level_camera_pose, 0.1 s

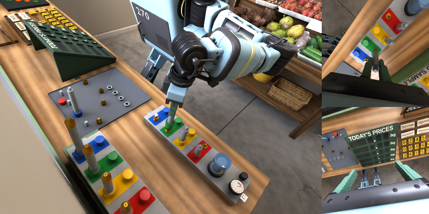R -381 201 837, 0 100 0, -69 0 72, 110. L 92 427 384, 0 100 0, -28 0 -96, 18. Base. Camera 575, 9 73 67, 99 -12 0
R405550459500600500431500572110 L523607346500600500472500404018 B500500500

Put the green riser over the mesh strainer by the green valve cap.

L523608346500600500472500404011
